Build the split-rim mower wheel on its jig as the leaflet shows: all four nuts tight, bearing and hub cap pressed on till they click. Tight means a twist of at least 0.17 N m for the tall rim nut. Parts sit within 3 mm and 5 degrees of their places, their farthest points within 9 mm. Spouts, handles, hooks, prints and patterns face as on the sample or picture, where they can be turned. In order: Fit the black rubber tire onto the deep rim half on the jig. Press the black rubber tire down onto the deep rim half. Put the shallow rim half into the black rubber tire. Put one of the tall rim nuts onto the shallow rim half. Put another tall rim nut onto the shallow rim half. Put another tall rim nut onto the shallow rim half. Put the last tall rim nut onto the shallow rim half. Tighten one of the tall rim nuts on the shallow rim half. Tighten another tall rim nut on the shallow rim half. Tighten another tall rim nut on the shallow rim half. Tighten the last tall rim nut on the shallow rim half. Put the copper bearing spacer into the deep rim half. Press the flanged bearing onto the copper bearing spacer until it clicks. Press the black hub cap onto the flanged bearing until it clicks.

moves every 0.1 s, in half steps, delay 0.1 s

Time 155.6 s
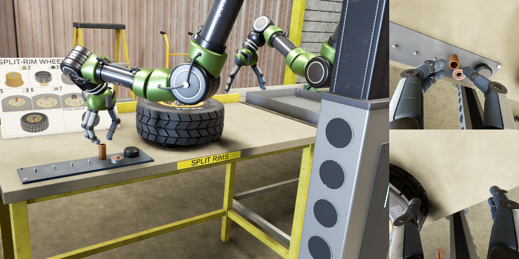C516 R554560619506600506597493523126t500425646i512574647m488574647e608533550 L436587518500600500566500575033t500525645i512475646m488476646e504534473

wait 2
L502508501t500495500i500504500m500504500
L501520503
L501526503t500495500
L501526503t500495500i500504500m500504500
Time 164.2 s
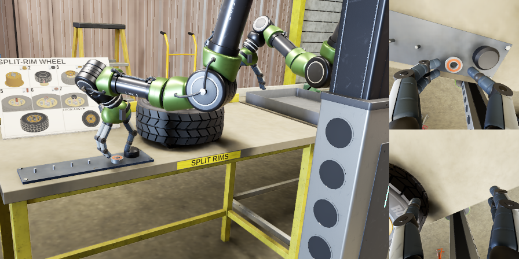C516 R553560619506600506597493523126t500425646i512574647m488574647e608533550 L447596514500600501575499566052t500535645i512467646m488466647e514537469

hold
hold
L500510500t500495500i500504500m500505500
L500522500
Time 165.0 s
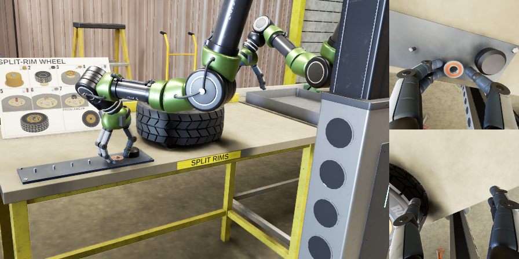C516 R554560619506600506597493523126t500425646i512574647m488574647e608533550 L447600515500600500575500566040t500529645i512471646m488472647e514537470

L501502498t500495500i500504500m500505500
Lt500495500i500504500m500505500
Lt500501500i500504500m500501500
Lt500498499i500501500m500502499
Lt500494498i500503499m500505498
Lt500489497i500506498m500508498
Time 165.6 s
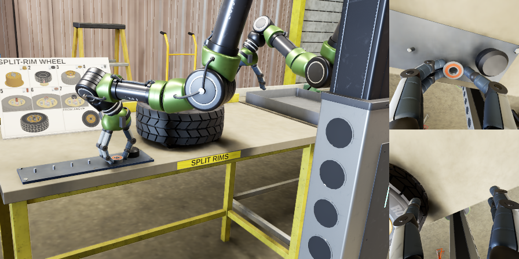C516 R554560619506600506597493523126t500425646i512574647m488574647e608533550 L447601514500600500575500566034t500526645i512475646m488475647e513537470

L503486499t500488497i500507498m500509498
L502458501t500490497
L508426510502500504500i500507498m500509498
L518398528506498506500
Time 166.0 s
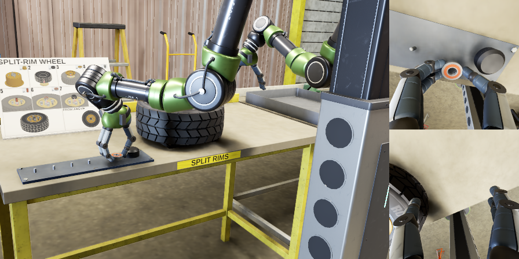C516 R554560619506600506597493523126t500425646i512574647m488574647e608533550 L447598515500600500575500566030t500522645i512476646m488476646e514537470

L534388547507496507500
L546388569506498506500
L555400586505500503500
L562412597503504499500
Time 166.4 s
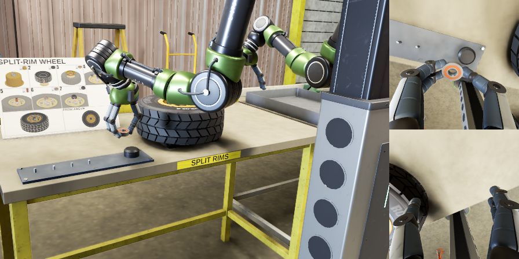C516 R554560619506600506597493523126t500425646i512574647m488574647e608533550 L452580523496600503574501567028t500522644i512477645m488477646e517537470

L566424605502506497500
L569434612499510494500
L572444615496512495500
L573452617494514494500
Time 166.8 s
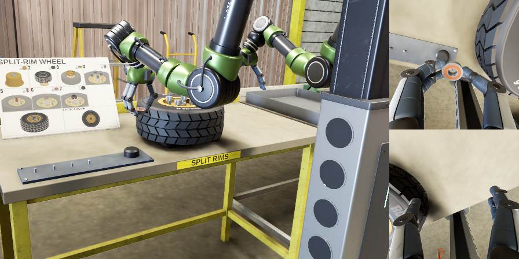C516 R554560619506600506597493523126t500425646i512574647m488574647e608533550 L463568541498600503576500565028t500522644i512477645m488477646e516536474

L575460618493514496500
L576464620497512498500
L576474623
L576480623501506498500
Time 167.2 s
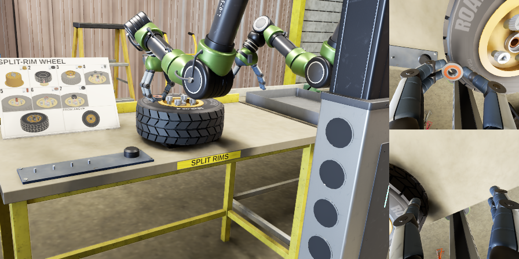C516 R554560619506600506597493523126t500425646i512574647m488574647e608533550 L474562561500600499581501559028t500522644i512477645m488477646e512534485

L576494620501506498500
L575506618503508499500
L564524601
L549540576503506499500
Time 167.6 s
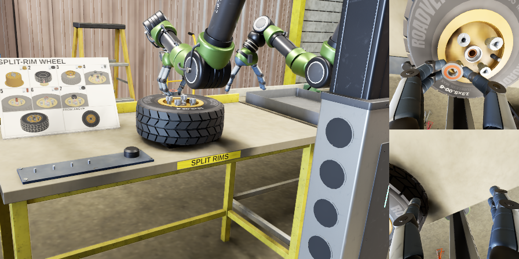C516 R554560619506600506597493523126t500425646i512574647m488574647e608533550 L486561581500600499583500556028t500522644i512477645m488477646e511530497

L531542545
L515530521
hold
L500502500502500501500
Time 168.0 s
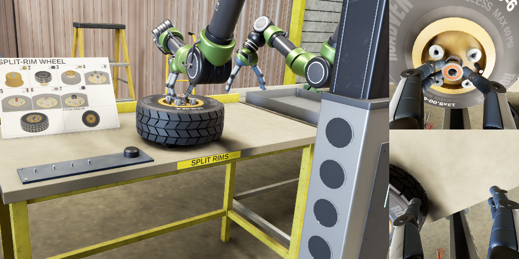C516 R554560619506600506597493523126t500425646i512574647m488574647e608533550 L491567589500600499584500554028t500522644i512477645m488477646e512527503

hold
hold
L500508500
L499516502
L499520502
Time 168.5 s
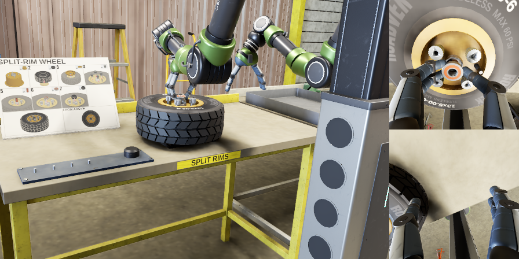C516 R554560619506600506597493523126t500425646i512574647m488574647e608533550 L491568590500600500584500554027t500522644i512478645m488477646e512527503

L497520501
L497516501
L499512502
L500510500
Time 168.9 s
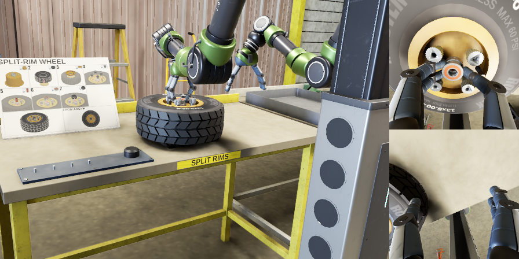C516 R554560619506600506597493523126t500425646i512574647m488574647e608533550 L491570590500600500584500554027t500522644i512478645m488477646e513527503

hold
hold
Lt500494499i500504500m500506499
Lt500498500i500501500m500502500
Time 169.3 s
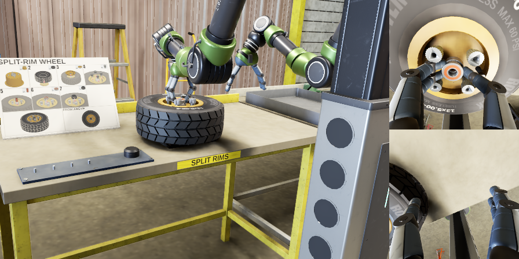C516 R554560619506600506597493523126t500425646i512574647m488574647e608533550 L491570590500600500584500554027t500522644i512478645m488477646e513527503

L498506499t500501500i500499500m500499500
L498504499t500502500i500498500m500498500
L498496499t500503500i500497500m500497500
L498486499t500503500i500496500m500497500
